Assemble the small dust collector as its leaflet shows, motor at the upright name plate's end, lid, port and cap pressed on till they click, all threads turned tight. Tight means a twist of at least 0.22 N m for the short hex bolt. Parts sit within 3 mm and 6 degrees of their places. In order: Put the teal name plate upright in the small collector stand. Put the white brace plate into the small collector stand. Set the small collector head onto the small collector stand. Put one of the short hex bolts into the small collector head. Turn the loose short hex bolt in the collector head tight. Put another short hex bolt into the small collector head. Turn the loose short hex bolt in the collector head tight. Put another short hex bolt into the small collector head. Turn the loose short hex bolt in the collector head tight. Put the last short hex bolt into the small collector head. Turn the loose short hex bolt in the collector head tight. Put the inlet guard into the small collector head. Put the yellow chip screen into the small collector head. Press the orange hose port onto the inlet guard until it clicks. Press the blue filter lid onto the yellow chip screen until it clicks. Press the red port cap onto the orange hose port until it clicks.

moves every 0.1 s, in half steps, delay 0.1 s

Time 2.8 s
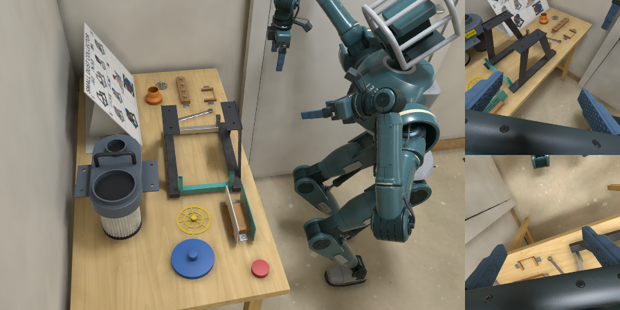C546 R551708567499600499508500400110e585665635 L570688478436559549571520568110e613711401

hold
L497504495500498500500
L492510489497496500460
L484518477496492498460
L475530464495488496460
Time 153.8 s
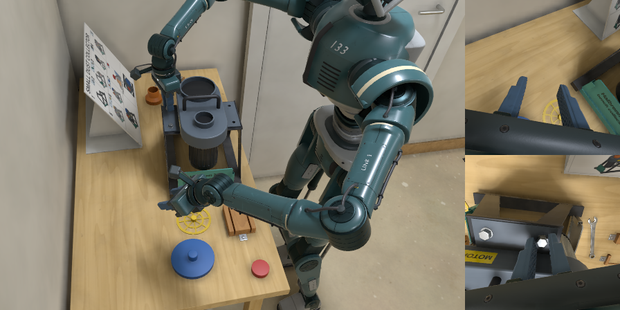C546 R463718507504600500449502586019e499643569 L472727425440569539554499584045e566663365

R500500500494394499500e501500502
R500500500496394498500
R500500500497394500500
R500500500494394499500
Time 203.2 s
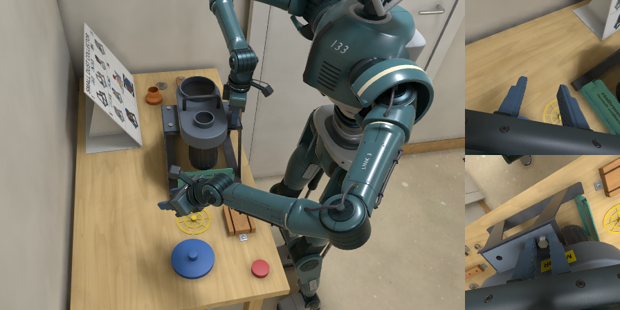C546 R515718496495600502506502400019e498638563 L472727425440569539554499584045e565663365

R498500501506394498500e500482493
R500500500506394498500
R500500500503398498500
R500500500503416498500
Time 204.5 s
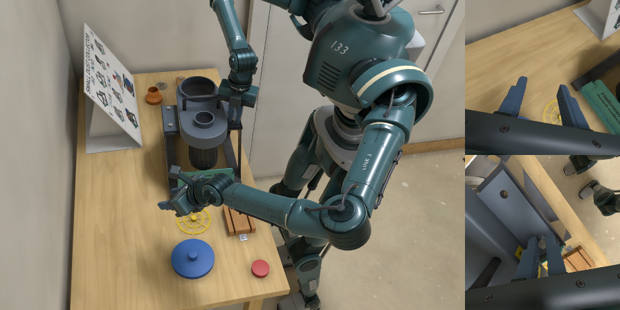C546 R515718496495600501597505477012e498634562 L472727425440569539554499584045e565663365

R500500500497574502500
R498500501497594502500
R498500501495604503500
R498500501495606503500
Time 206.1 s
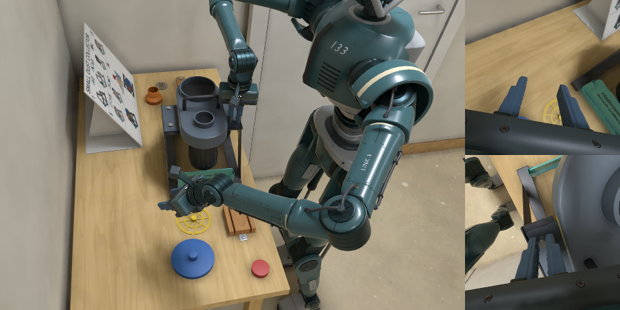C546 R515718496496600501400496503012e499644566 L472727425440569539554499584045e565663365

R500500503497606502500
R500500503497606502500
R500500503497608502500
R501500502497608502500e501510502
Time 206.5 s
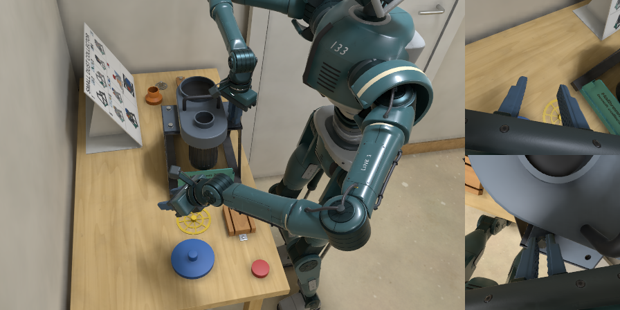C546 R515719496496600501433497574012e499647567 L472727425440569539554499584045e565663365

R501500502497606502500
R501500502497606502500
R501500502495606503500
R501500502495602503500
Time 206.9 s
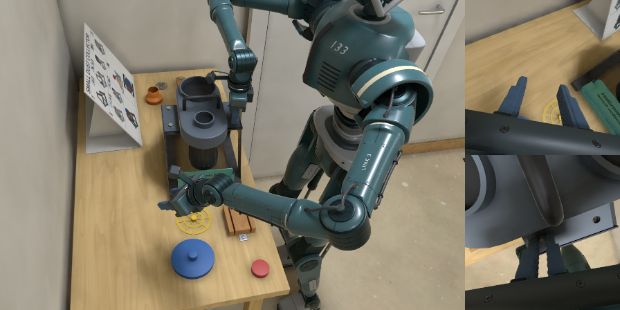C546 R515719496496600501507499600012e499650568 L472727425440569539554499584045e565663365

R500500500496584501500e501506502
R500500500497560500510
R500500500498532501507
hold
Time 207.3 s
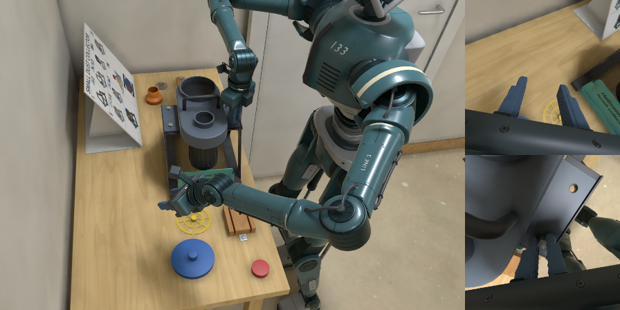C546 R515719496495600501564502576017e500652568 L472728425440569539554499584045e565663365

R500500500500502500500
hold
hold
R500500500502476499500
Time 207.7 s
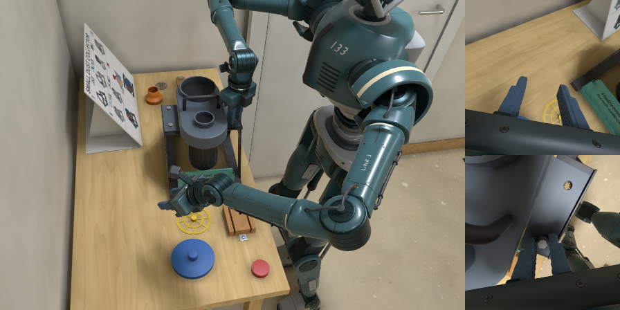C546 R515719496495600501569503573019e500653568 L472727425440569539554499584045e565663365

R500500500502450499500
R500500500502426499500
R500500500503406498500
R500500500506394498500e497482495
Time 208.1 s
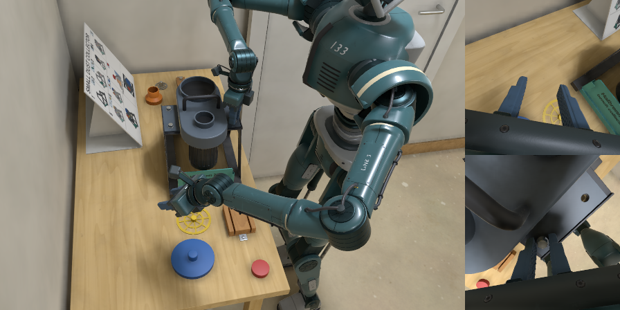C546 R515719496495600501532501595019e500652568 L472727425440569539554499584045e565663365

R500500500504394499500
R500500500503394498500
R501500502505394497500e497482500
R500498500504394499500
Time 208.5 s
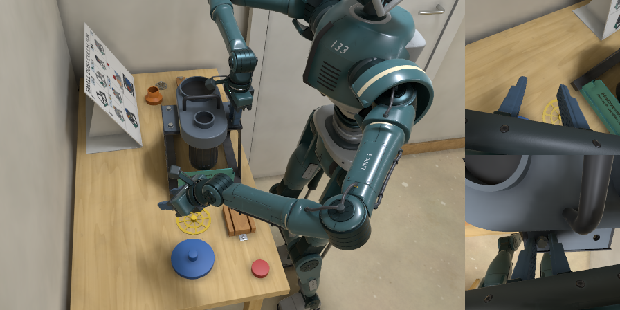C546 R515719496496600501462498593019e499649568 L472727425440569539554499584045e565663365

R502500499504394499500
R500500500505394497500e497484495
R500500500505394497500
R500500500503394498500
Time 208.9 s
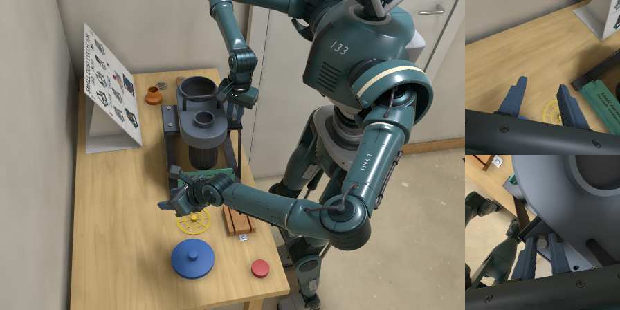C546 R515719496496600502404496527019e499645566 L472727425440569539554499584045e565663365

R500500500503396498500e499484496
R500500500504396499500
R500500500504394499500
R500500500505392497500
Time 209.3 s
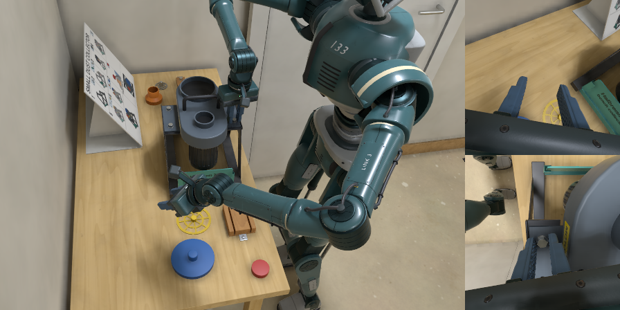C546 R515719496495600501409496459019e498642565 L472727425440569539554499584045e565663365

R500498500505392497500e499484496
R500500500503392498500
R500500500504394499500
R500500500504396499500e500484493
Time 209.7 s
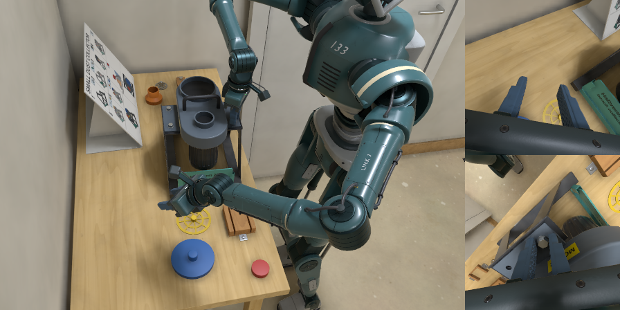C546 R515719496495600501477500403019e498639564 L472727425440569539554499584045e565663365

R500500500505394497500
R500500500505392497500
R500500500504394499500
R500500500504396499500e500484493
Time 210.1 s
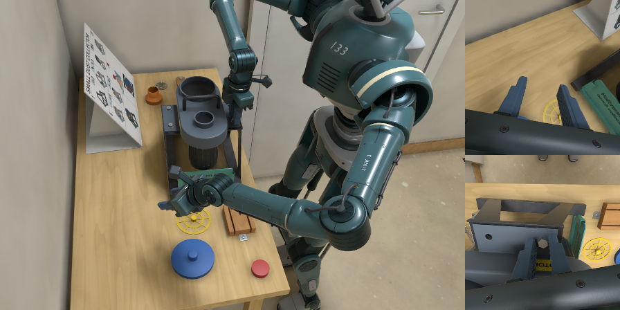C546 R515719496495600501554504416019e498636563 L472727425440569539554499584045e565663365

R500500500505396497500
R500500500503416498500
R500500500502440499490
R500500500503468500500
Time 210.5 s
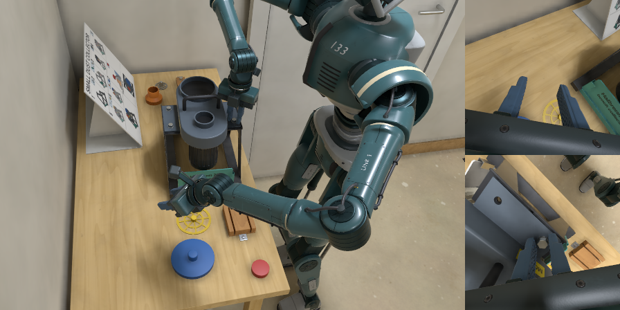C546 R515719496495600501595505469019e498634562 L472727425440569539554499584045e565663365

R500500500
R500500500500500500500
hold
R500500500500500500496
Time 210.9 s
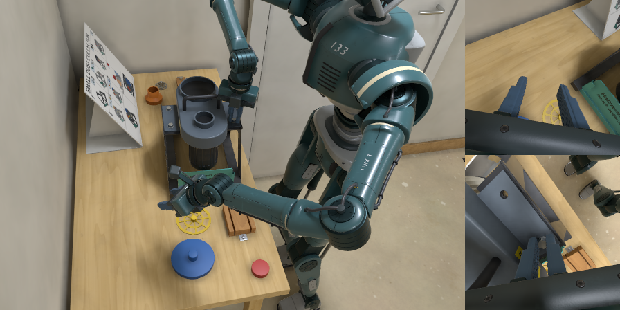C546 R515719496495600501597505478012e498634562 L472727425440569539554499584045e565663365

R500500500500504500500
R500500500498522501500
R500500500498546501500
R500500500497574502500e500502503
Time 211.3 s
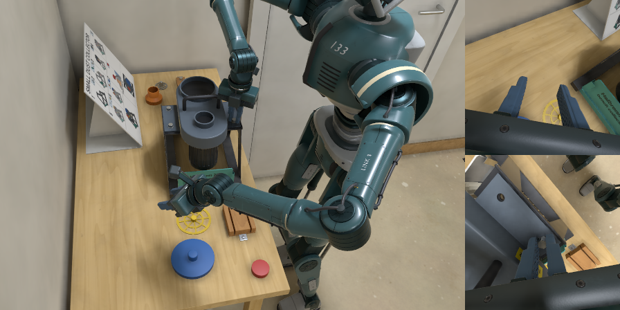C546 R515719496495600501594505466012e498634562 L472727425440569539554499584045e565663365

R498500501495594503500
R498500501495602503500
R498500501496606501500
R498500501496608501500e500506503
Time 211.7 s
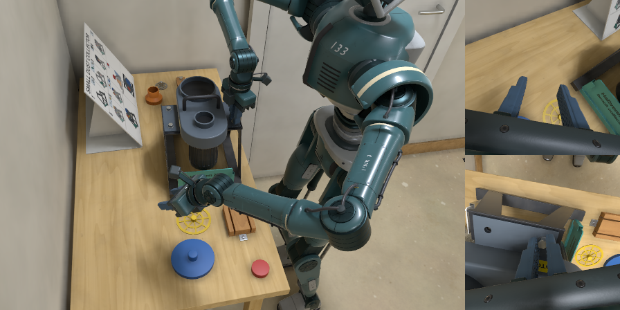C546 R515719496495600501550504413012e498636563 L472727425440569539554499584045e565663365

R498500501497608502500
R498500501497608502500
R498500501497606502500
R497500502495606503500
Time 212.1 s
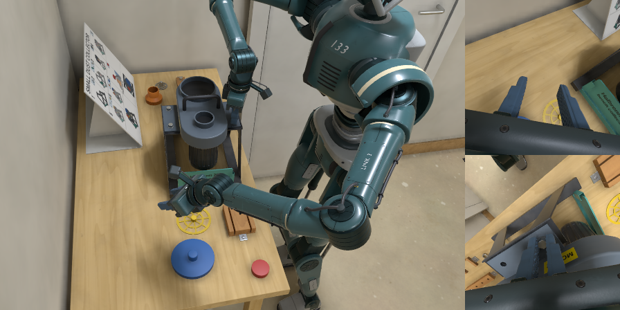C546 R515719496496600501471500404012e498638564 L472727425440569539554499584045e565663365

R497500502495608503500
R498500504497606502500e502510506
R500500503497606502500
R500498503497606502500
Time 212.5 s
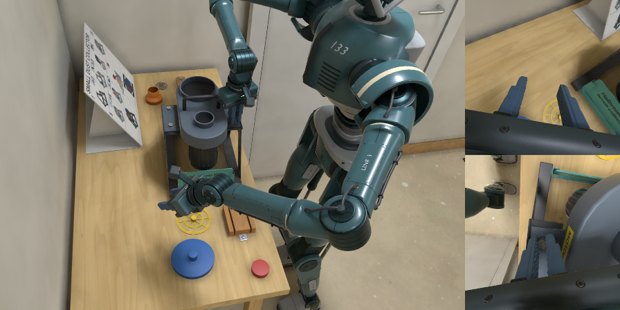C546 R515719496496600501411497454012e498642565 L472728425440569539554499584045e565663365

R500498503497606502500
R500498503497606502500e501508504
R500498503497606502500
R500498503497606502500
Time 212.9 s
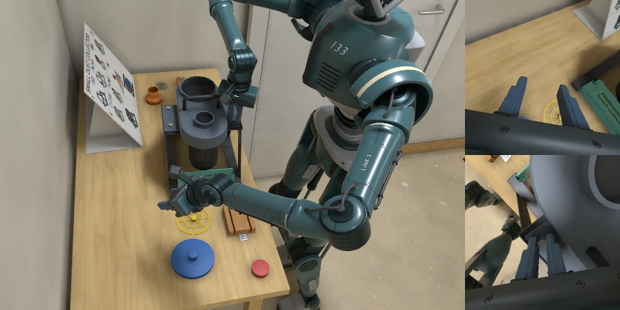C546 R515719496496600501405496532012e499645566 L472727425440569539554499584045e565663365

R500498503497606502500
R500498503497608502500e502512503
R501498502497606502500
R501498502497606502500
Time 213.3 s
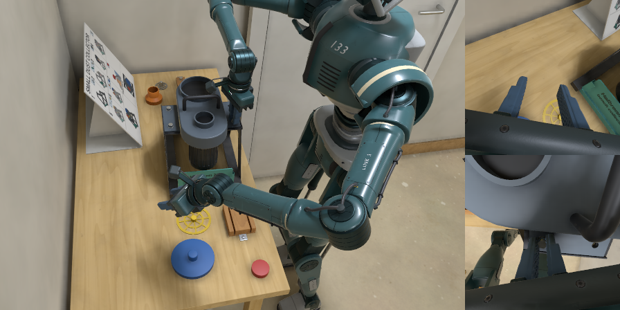C546 R515719496496600500459498591012e499648567 L472727425440569539554499584045e565663365

R501498502497606502500e501512502
R501498502497606502500
R501498502497602502500
R501498502497584502500
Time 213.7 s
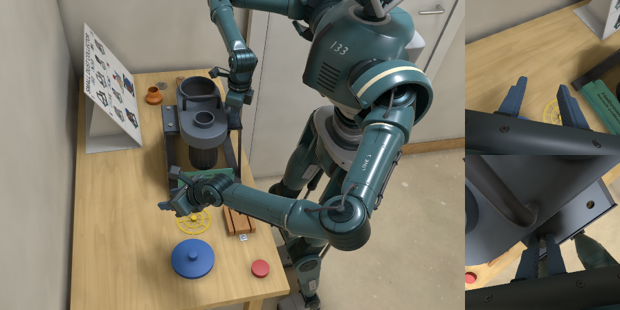C546 R515719496496600501527500596012e499651568 L472728425440569539554499584045e565663365

R500498500497562502510
R500498500498532501507e500498500
R500500500500510500500
R500500500
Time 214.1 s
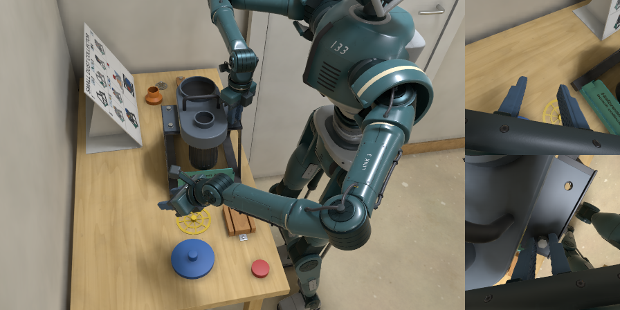C546 R515718496495600501568503574019e500653568 L472727425440569539554499584045e565663365

hold
hold
hold
R500500500500478500500
R500502500502452499500
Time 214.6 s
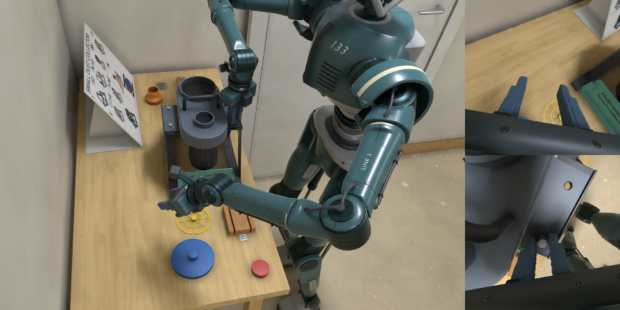C546 R515718496495600501566502575019e500653568 L472727425440569539554499584045e565663365

R500502500503426498500
R500500500503406498500
R500500500503396498500e498480497
R500500500506394498500
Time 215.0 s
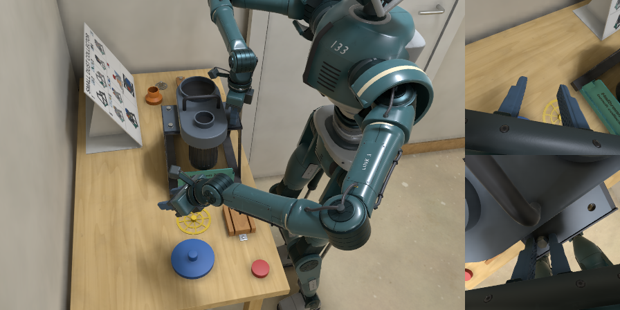C546 R515719496496600501512500599019e500651568 L472727425440569539554499584045e565663365

R500500500504394499500
R500500500503394498500
R500500500505394497500e497478495
R502500499505394497500
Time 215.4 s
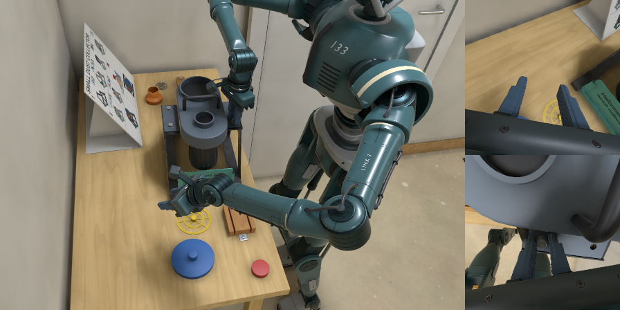C546 R515719496496600501445497583019e499648567 L472727425440569539554499584045e565663365

R500498500504394499500
R500500500503394498500
R500500500503392498500
R500500500504394499500e498482494
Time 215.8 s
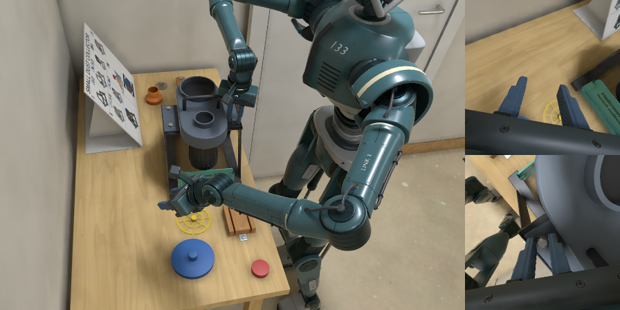C546 R515719496496600501400496508019e499644566 L472727425440569539554499584045e565663365

R500500500504394499500
R500500500505396497500
R501500502505394497500
R500500500503394498500e499480496
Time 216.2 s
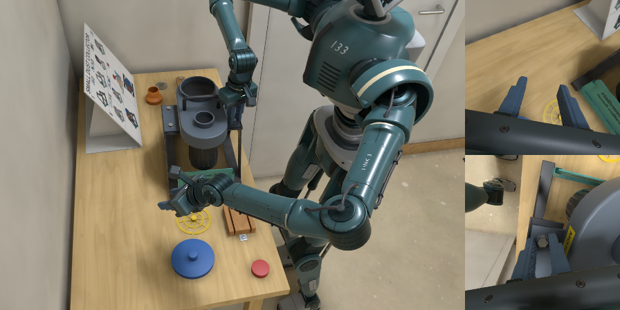C546 R515719496496600502419497441019e498641565 L472727425440569539554499584045e565663365

R500500500504394499500
R500500500504394499500
R500500500505394497500
R500498500505394497500
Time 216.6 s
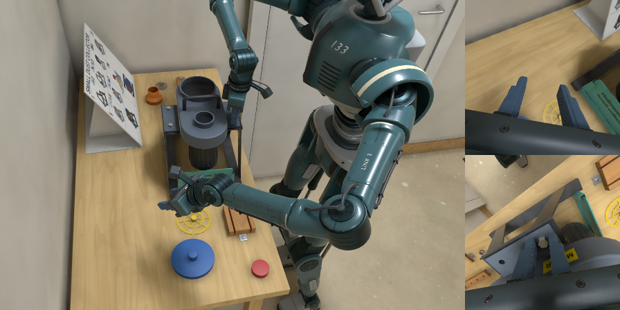C546 R515719496495600501496501400019e498638564 L472727425440569539554499584045e565663365

R500500500504394499500
R500500500504394499500e501486494
R500500500506392498500
R500500500505396497500
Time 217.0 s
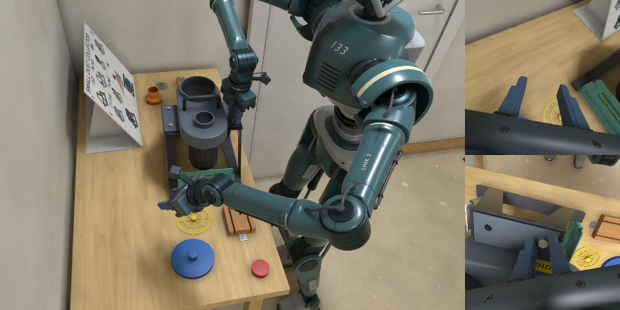C546 R515719496495600501569505428019e498636563 L472728425440569539554499584045e565663365

R500498500503418498500e500488497
R498500501502442499490
R500500500502468499500
hold
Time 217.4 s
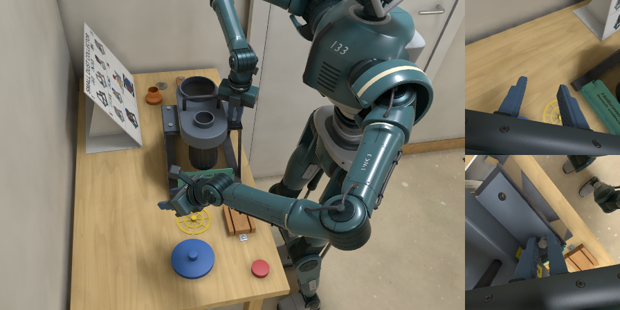C546 R515719496495600501597505476013e498633562 L472727425440569539554499584045e565663365

hold
hold
R499500498498500501496
R499500498498504501500
R499500498498522501500
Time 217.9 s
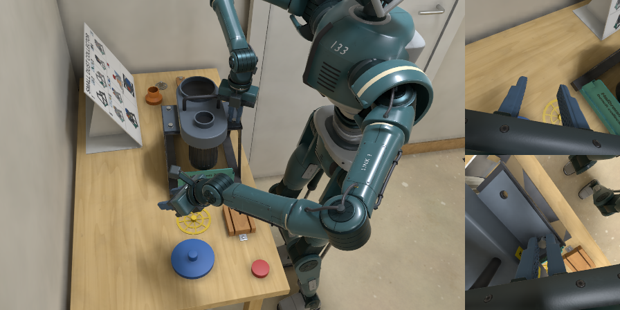C546 R515718496495600501597505477012e498633562 L472727425440569539554499584045e565663365

R499500498498546501500
R499500498497574502500
R497500500495596503500e500504503
R497500500495604503500
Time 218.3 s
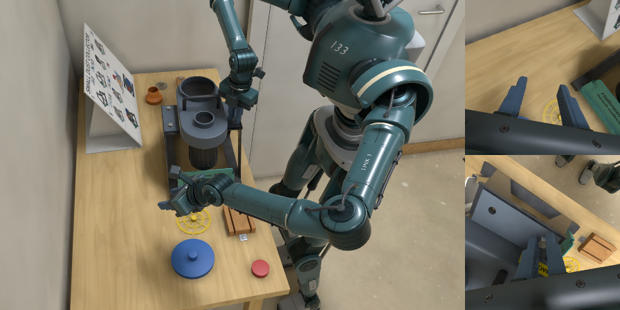C546 R515719496495600501579505439012e498635563 L472727425440569539554499584045e565663365

R497500500497606502500
R497500500497606502500
R498500501495608503500
R497500502495606503500e502508506
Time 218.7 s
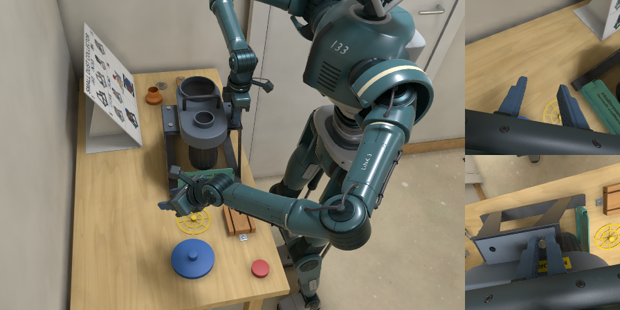C546 R515719496496600502511502401012e498637563 L472727425440569539554499584045e565663365

R497500502495606503500
R497500502497606502500
R497500502497608502500
R498500504495608503500
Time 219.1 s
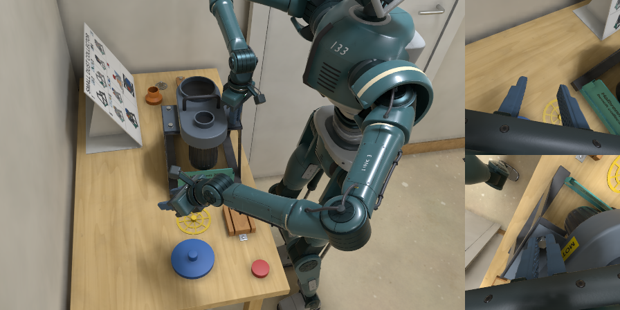C546 R515719496496600501437499423012e498640564 L472727425440569539554499584045e565663365

R498500504495608503500e502506506
R498500504497606502500
R500500503497608502500
R500500503497606502500
